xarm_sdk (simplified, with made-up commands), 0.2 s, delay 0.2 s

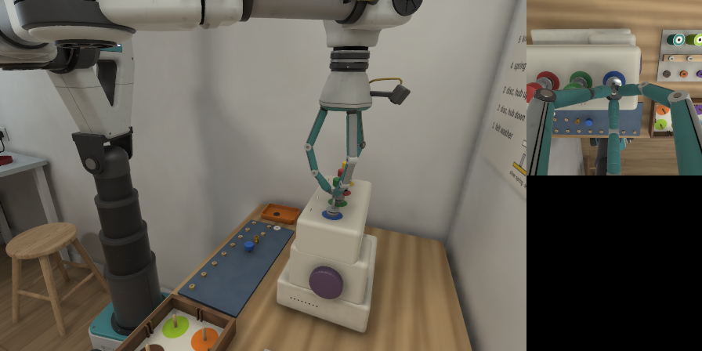R 644 -176 291, 0 0 -100, -66 -75 0, 12, tips 0 -11 198, 11 7 199, -12 6 199. Base. Camera 615 -671 500, -20 91 -36, 98 22 1
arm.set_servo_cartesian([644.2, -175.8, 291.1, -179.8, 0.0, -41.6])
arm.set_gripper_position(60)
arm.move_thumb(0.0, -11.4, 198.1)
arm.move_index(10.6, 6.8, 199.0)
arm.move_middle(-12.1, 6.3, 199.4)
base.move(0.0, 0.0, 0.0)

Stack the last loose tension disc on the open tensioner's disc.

arm.set_servo_cartesian([644.5, -176.1, 286.3, -179.8, 0.0, -41.6])
arm.set_gripper_position(0)
arm.move_thumb(0.0, 1.2, 193.5)
arm.move_index(-7.0, -3.8, 191.0)
arm.move_middle(7.2, -3.7, 191.3)
base.move(-0.1, 0.0, 0.0)
